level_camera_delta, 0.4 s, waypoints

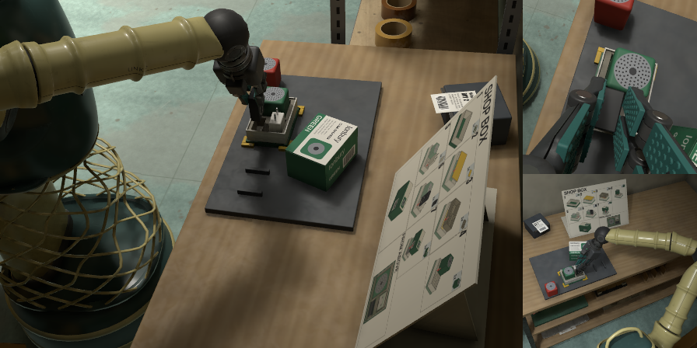R -94 785 1018, 12 88 47, 97 0 -24, 19. Camera 928, -7 71 70, 100 10 0

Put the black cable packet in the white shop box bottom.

R500525499501501500494
